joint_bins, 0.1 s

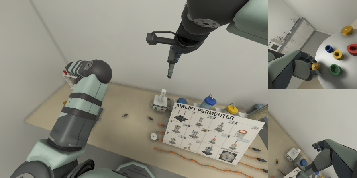R joints 158 8 69 88 75 -31 -12, 456 -24 513, 0 0 -100, 100 0 0, 81, tips 13 -10 103, 18 89 104, 3 90 105, -11 90 102. L joints 111 -5 -65 91 -72 -58 -172, 356 413 195, 0 0 -100, 100 0 0, 18, tips 14 -24 104, 20 -56 106, 5 -53 105, -8 -36 47. Torso joints 744. Base. Camera 131 22 717, 65 19 -73, 28 -96 0

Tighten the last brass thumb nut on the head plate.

128 128 128 128 128 128 128 255 128 128 128 128 128 128 128 128 128 128 128 128 128 128 128 128 128 128 128 57 128 128 128 128 128 128 128 128 128 128 128 128 128 128 128 128
